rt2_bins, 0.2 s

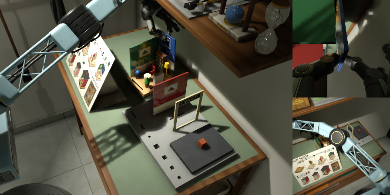R 919 308 233, 27 -64 -72, 95 29 10, 0, tips 0 -14 175, 30 94 176, 0 9 177, -30 95 177. Base. Camera 374 -699 973, 28 64 -71, 92 -40 0

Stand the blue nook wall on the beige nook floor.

0 124 124 126 128 128 128 255 128 128 128 128 128 128 128 128 128 128 128 128 128 128 128
